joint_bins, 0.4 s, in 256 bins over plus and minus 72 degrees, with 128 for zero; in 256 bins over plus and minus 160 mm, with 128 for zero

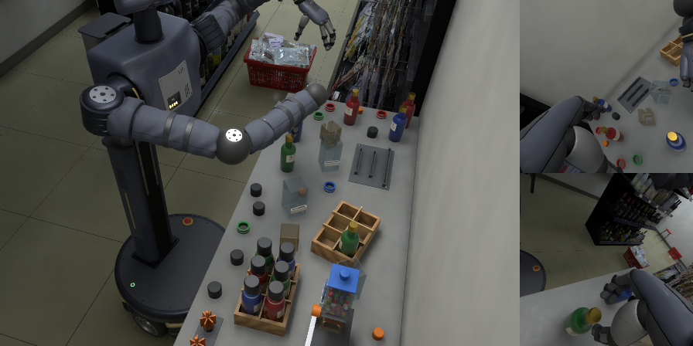R joints 78 -15 -84 62 110 -77 -68, 380 230 979, 0 0 -100, -77 63 0, 40, tips 15 19 124, 24 74 125, 7 75 125, -10 41 66, -21 39 60. L joints 126 112 -88 125 92 -91 11, 330 475 1161, 0 0 -100, -100 2 0, 96, tips 15 12 123, 21 -106 124, 4 -106 125, -13 -107 122, -28 -104 102. Torso joints 729. Base. Camera 848 -854 1927, -33 63 -70, 87 48 2

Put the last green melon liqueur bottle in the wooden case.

128 129 127 128 128 130 128 106 128 128 128 128 128 128 128 128 128 128 128 128 128 128 128 128 128 128 128 128 128 128 255 128 128 128 128 128 128 128 128 128 128 128 128 128 128 128 128 128 128 128
